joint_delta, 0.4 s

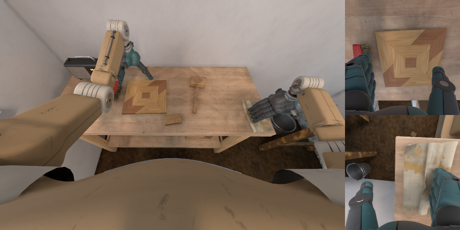R joints 15 48 67 -138 87 75, 455 -621 918, 1 -9 -100, -5 99 -9, 156, tips 0 -96 180, 43 93 184, 14 93 184, -14 93 184, -43 93 184. L joints 50 13 59 15 -107 98, 653 241 1037, 0 0 -100, 0 -100 0, 156, tips 0 97 180, 43 -93 183, 14 -93 183, -14 -93 183, -43 -93 183. Torso joints 691. Camera 86 -3 1570, 48 1 -88, 1 -100 0

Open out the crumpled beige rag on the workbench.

R494496526495512518500t500499500i500500500m500500500r500500500l500500500
